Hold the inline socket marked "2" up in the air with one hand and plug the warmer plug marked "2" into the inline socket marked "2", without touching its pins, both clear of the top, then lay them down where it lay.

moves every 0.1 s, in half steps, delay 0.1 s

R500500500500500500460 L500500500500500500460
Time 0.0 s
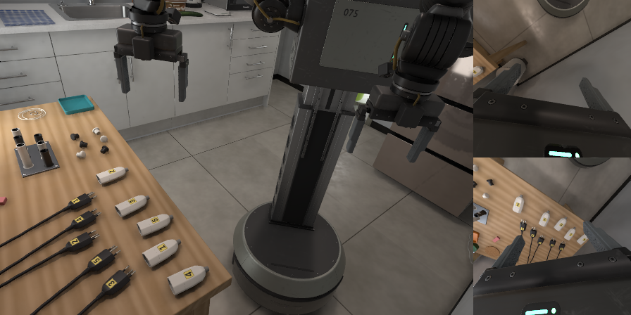C536 R462568394500600500599500487110e463465450 L578577369500600500599500487110e633475383

R498500504497496501460e489506512 L496500500499498502460
R495502509491492504460e475516530 L488500498497496505460
R491502516483486507500e457528554 L477500497494494511500
R486502522476478510465e456530574 L465500497490492515460
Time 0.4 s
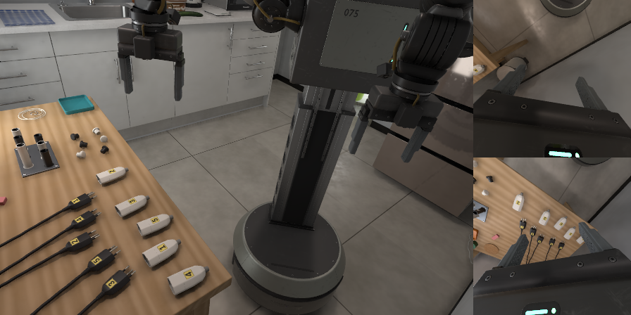C536 R462568395498600496599501490088e461466452 L577577368498600499599502488088e633475383

R484504525475474513500e458530582 L459500496488492518470
R483504527475472513500e465532586 L457502495489490521500
R484504525474472515500e466536588 L458502493489490521500
R484504525474472515500e468544589 L458502493490490519500
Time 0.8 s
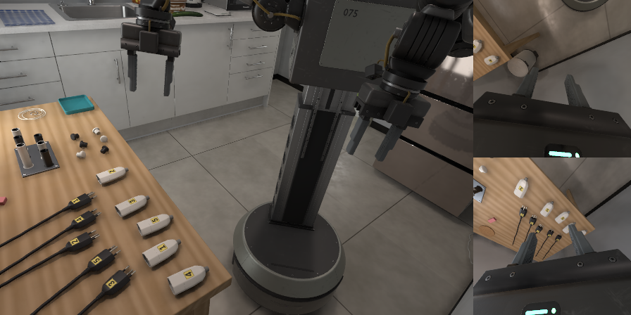C536 R459568400493597478599509507060e453472467 L569577368486599491599514494050e633477382

R484506525474472515500e469550590 L458500493490490519500
R481506526476470514500 L458500493490490522500
R480508524477470517500 L458500493490490522500
R481508522477470517500 L458500493491490520500
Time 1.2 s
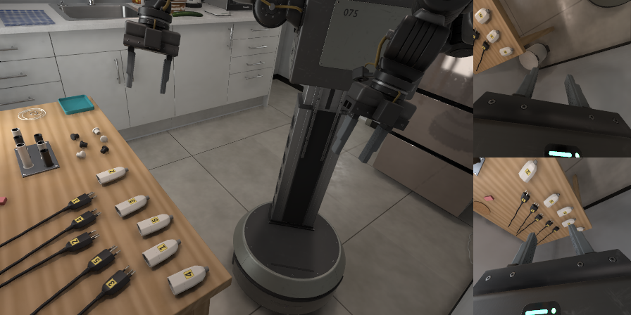C536 R455570405490591460595521524060e447482485 L561577366474595483596527499050e633479380

R482512520479470518500 L458500493490490519500
R481514519479470518500 L460500494490490519500
R481518519479470518500 L460500494490490522500
R480520516480472521500 L460500494490490522500
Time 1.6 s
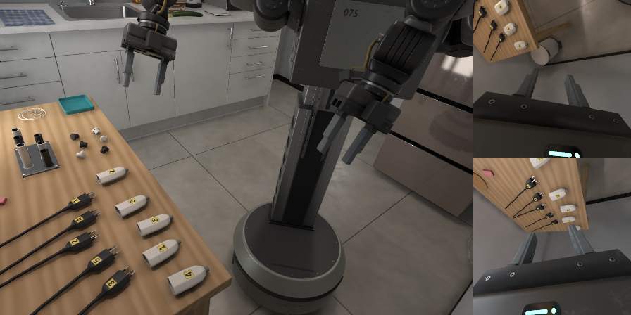C536 R451572408489583445585537538060e445493502 L553577365463590475592539503050e631481379

R482522513480472524500 L459498492490492522500
R484526509481474526500 L461500492490492522500
R485530508482476529500 L461500492492492523500
R485534506484478530500 L460500494492492523500
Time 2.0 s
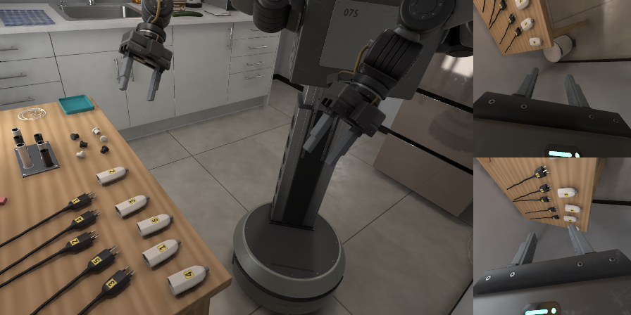C536 R448577411488572432570555546060e447501514 L545577363452581467585552506050e629485378

R487536502486478531500 L462498495493492521500
R487540495489478533500 L463498493493492521500
R485546490493478535500 L463498493492494523500
R482552483495476534500 L463498493492494523500
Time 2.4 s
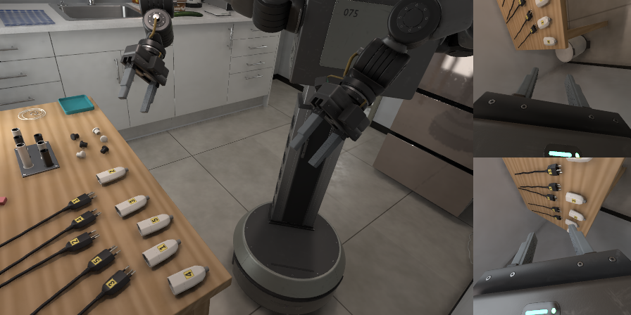C536 R445584411484563424549572549060e447509519 L537577362443572461576564508050e626489376

R482556479502474530500 L463498493492494523500
R481558476509472530500 L464498494494494524500e485526494
R481556476514472528500 L464498494494496524500e489530492
R481554476518472526500 L466496495494498524500
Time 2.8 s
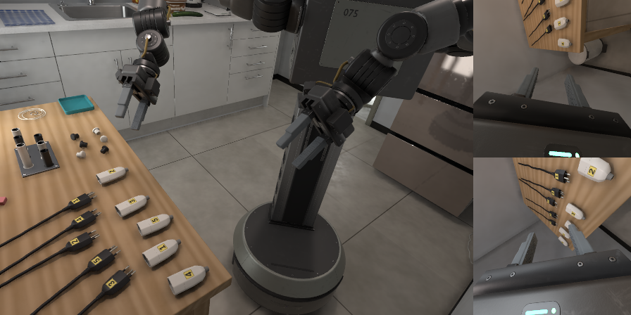C536 R441595406485561422524578557060e443517514 L530577361434560455565576507050e624495374

R480550478521472520500 L466496495494498524500
R481548481524472520500 L466498495494500524500
R481544485527474517500 L465498497496500525500
R483540489528474515500 L465496497496502525500
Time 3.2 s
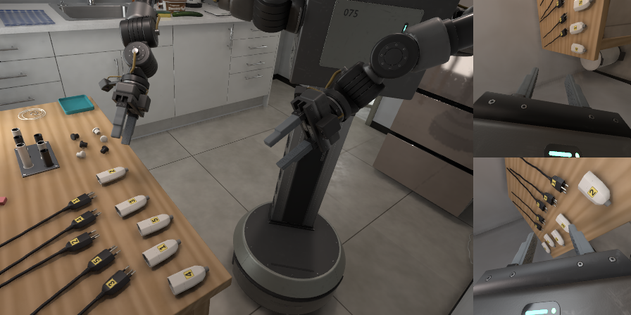C536 R437605402490570429500571570060e438521505 L523576360426548452552585504050e622502372

R482534490529474513500 L466494500498506524500
R483530493530474512500 L469494499501508523500
R484528496531474510500 L469494499502512522500
R485526499532476508500 L470496500503514520500
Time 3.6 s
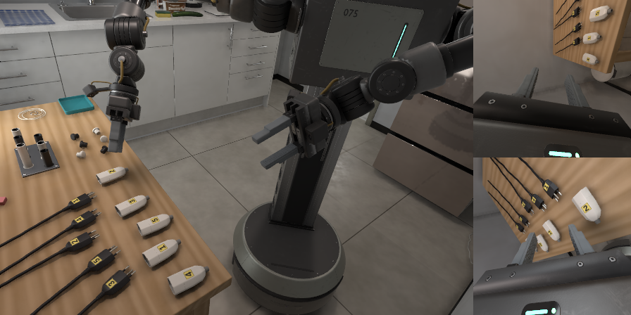C536 R434612400495582443481555581060e435524496 L516575360418535455538592502050e623510370

R483522502533476506500 L472496501504518518500
R483518502533476506500 L477494501505518516500
R482516504533474506500 L478494502505520516500
R484518505533474506500 L478494504506520515500
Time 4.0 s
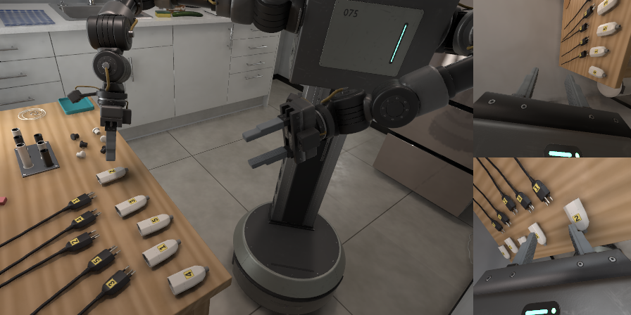C536 R431616401499592461465536586060e433529487 L511574360410526465528596501050e624516368

R482522508533474506500 L480496503507522513500
R482526508532472504500 L480496503507522513500
R482530508532472504500 L483496502507522513500
R482532508530472503500 L482494504506522510500
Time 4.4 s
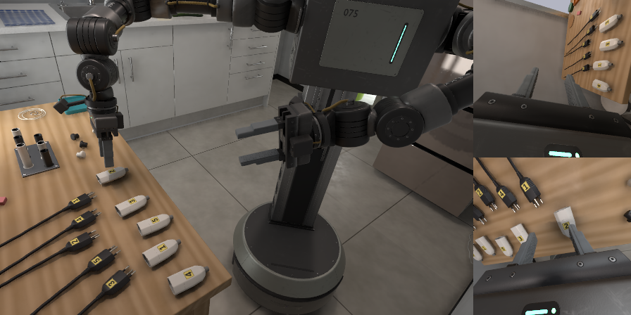C536 R427620402501598482448516584060e432535475 L507574361404519480519598502050e625522367

R484530509527476505500e505516437 L485494503504518509500
R486522509520480504500e505510448 L489496503503514506500
R490510506513488505500 L494498503503510504500
R497506505508494502500
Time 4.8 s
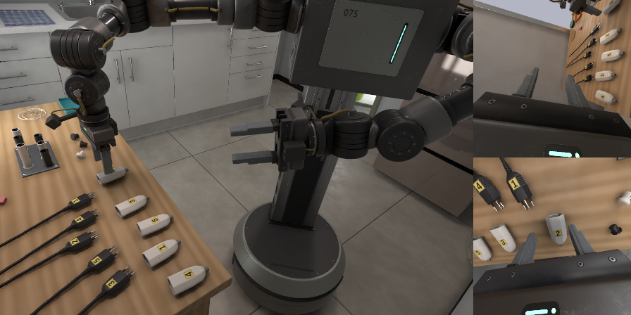C536 R424626404501600498435502576060e433539463 L504573361401515491514599503050e624527367

hold
hold
R499502502
R498516504
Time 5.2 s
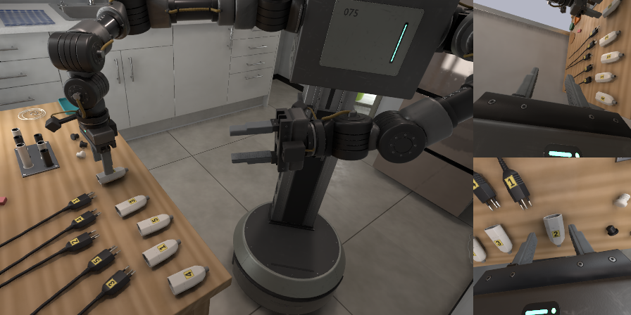C536 R424626404500600500434500575060e434540460 L504573361401514493514599503050e624527367

R496534507500502500500
R497550505
R498556504
R501546503
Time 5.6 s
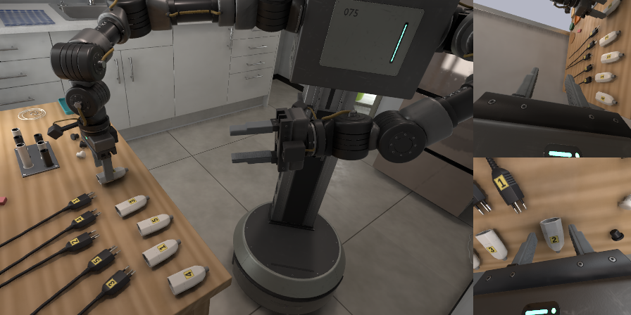C536 R423633405500600500435500576060e434542460 L504573361401514493514599503050e624527367

R500530500
R500512500
hold
hold
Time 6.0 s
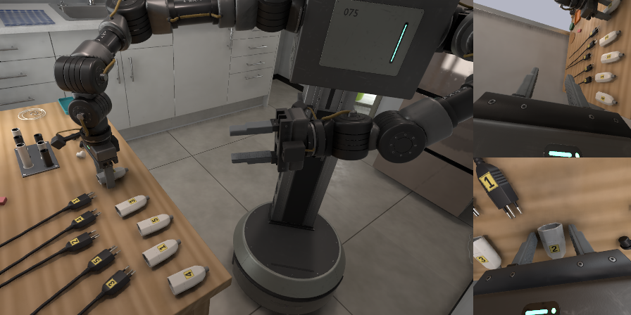C536 R423639405500600500435500576060e434544459 L504573361401514493514599503050e624527367

R500500500499500502460
R501500498500500500460
R501500498500500500460
R501498498500500500460
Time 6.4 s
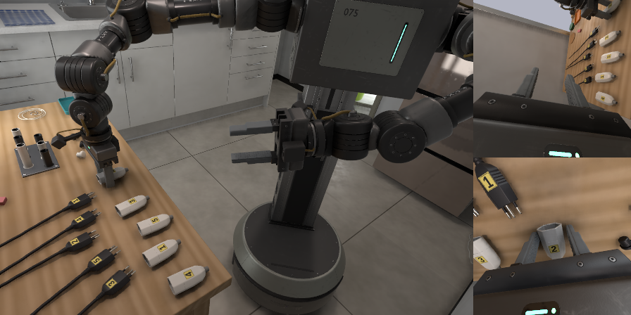C536 R423639405500600500435500576045e434544459 L504573361401514493514599503050e624527367

R500498500500500500460
hold
hold
R502500501
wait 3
R504478497
R511456492
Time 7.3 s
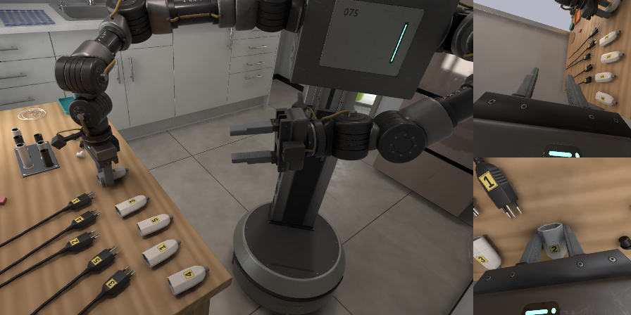C536 R423639405500600500435500576040e434544459 L504573361401514493514599503050e624527367

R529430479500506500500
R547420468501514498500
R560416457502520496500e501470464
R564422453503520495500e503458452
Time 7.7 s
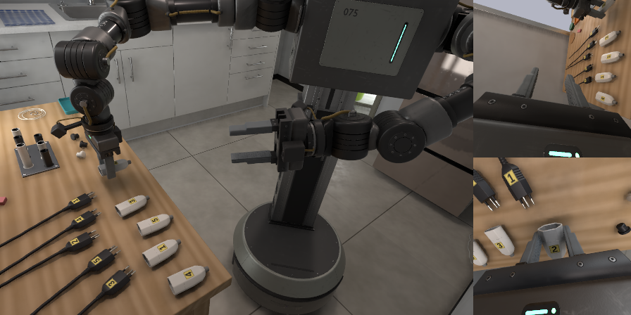C536 R428627402500600500438500578040e434541459 L503573361401514493514599503050e624527367

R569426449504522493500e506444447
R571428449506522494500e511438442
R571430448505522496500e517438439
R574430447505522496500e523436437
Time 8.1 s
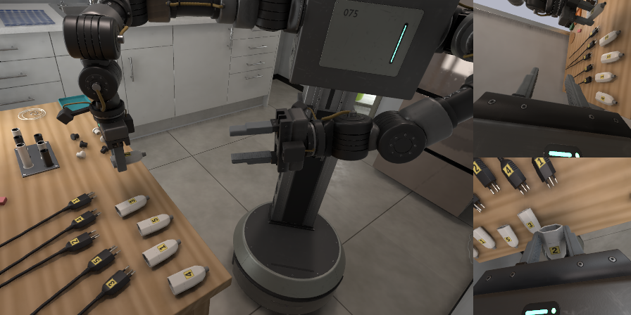C536 R441613392504600501450501587040e435532449 L503573361401514493514599503050e624527367

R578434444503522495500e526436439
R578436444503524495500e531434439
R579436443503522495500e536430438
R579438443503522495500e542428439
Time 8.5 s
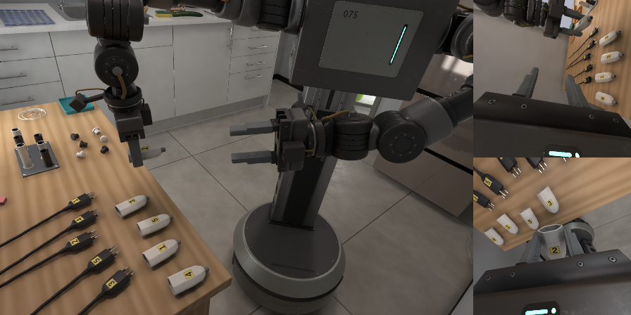C536 R455600382507600503464500593040e440519438 L503573361401514493514599503050e624527367

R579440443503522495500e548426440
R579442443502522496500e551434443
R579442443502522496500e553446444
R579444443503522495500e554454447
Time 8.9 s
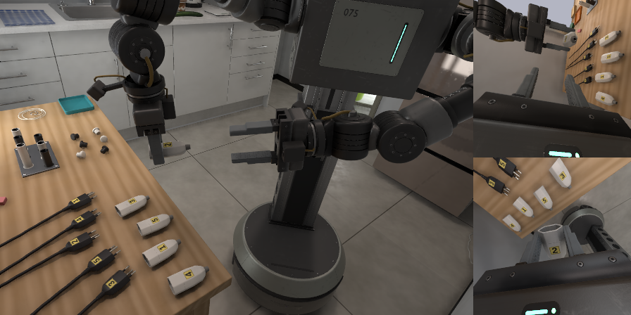C536 R470588371510599503478499598040e449505426 L504573361401514493514599503050e624527367

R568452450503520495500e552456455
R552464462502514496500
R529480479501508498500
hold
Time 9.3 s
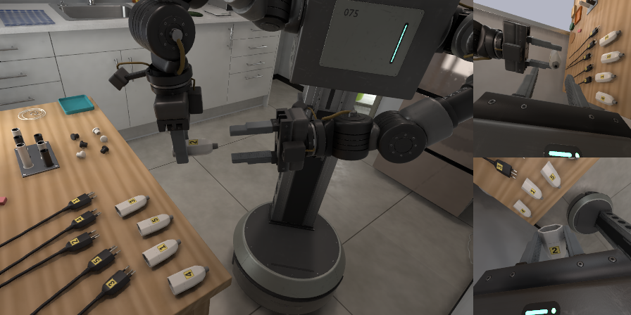C536 R483579361513599504491497600040e459497417 L504573361401514493514599503050e624527367

hold
hold
hold
L487500500
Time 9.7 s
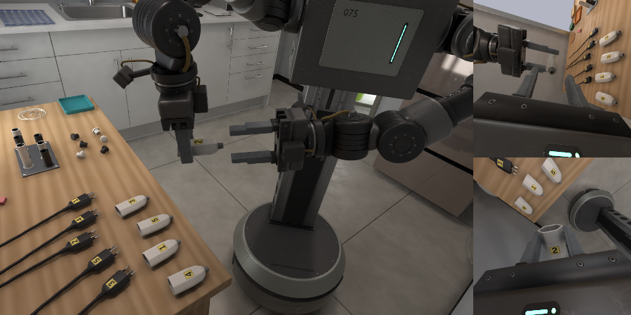C536 R485578360514599504493497600040e460497416 L503573361401514493514599503050e624527367

L470502497
L453504499
L446506498
L445506497
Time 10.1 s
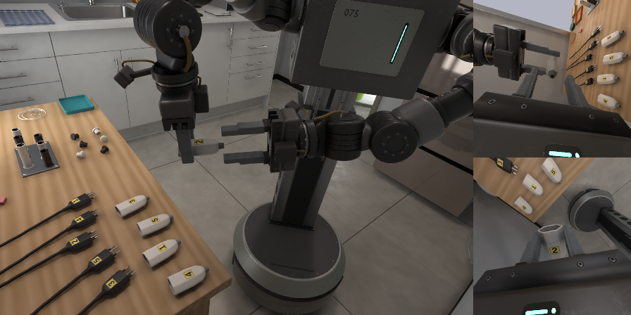C536 R485578360513599504492497600040e460497416 L499573361401514493514599503050e620529368

L447506497
L461506497
L473504499
L487500500
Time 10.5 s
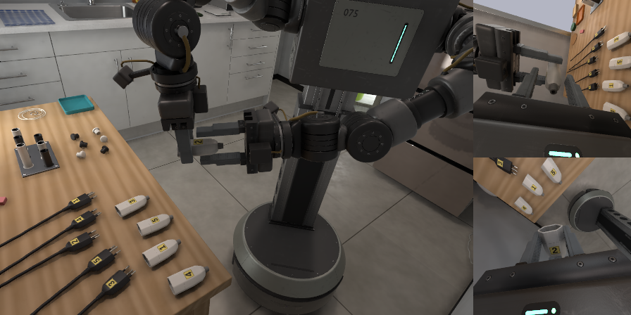C536 R485578360513599504492497600040e460497416 L488574360401514493514599503050e611534372

L496500500
hold
L502500501500500500460
L502498501502500501460
L500498500500500500460
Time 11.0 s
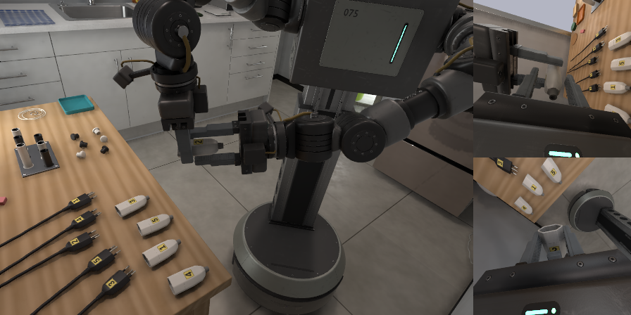C536 R485578360514599504492497600040e460497416 L487575360401514493514599503050e610534373

L500500500
L500500500500500500464
hold
hold
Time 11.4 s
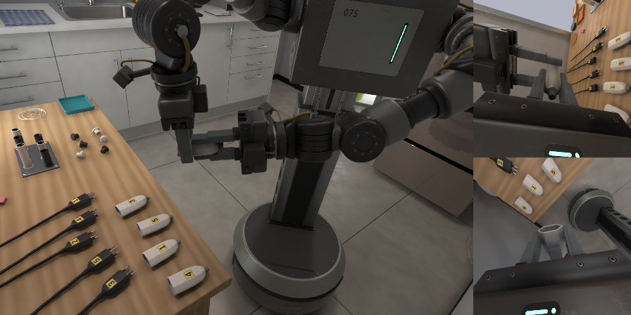C536 R485578360514599504492497600040e460497416 L487575360401514493514599504024e610534373

hold
R502500501498500499516
hold
hold
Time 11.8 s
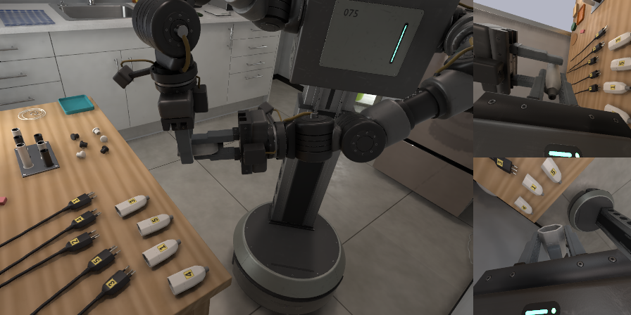C536 R485578360514599504492498600051e460497416 L487575360401514493514599504024e610534373

R500500500
R496502498501500498500
R488504498501500489500
R474508497502500480500
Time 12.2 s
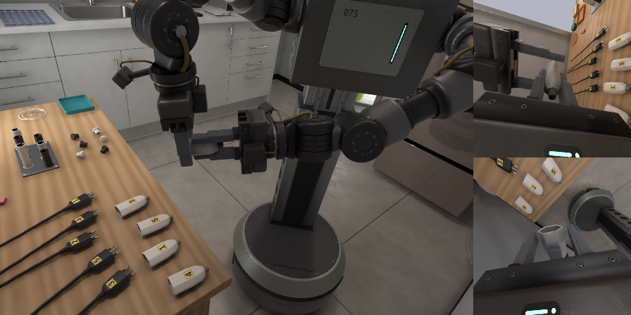C536 R484578360515599504492498600056e459497417 L487575360401514493514599504024e610535373

R460512499503502470500
R454514498502502462500
R451514498503502461500
R458512498501502464500
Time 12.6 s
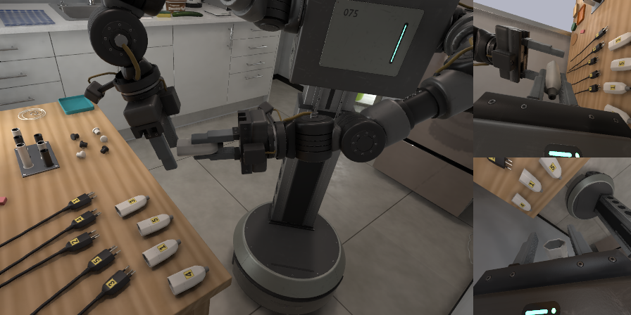C536 R477581359535593505493497600056e456502418 L487575360401514493514599504024e610535373

R467508498501502473500
R480504498501500482500
hold
hold
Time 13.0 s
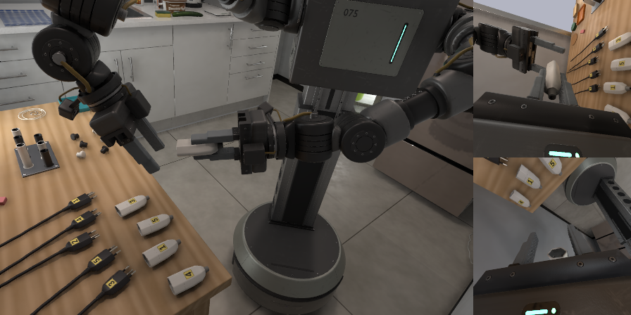C536 R471582359551586506493498600056e456507416 L487575360401514493514599504024e610535373

hold
hold
R483506498497496505494 L502500501521498502500
R464516494494488511500 L500500500546494504500
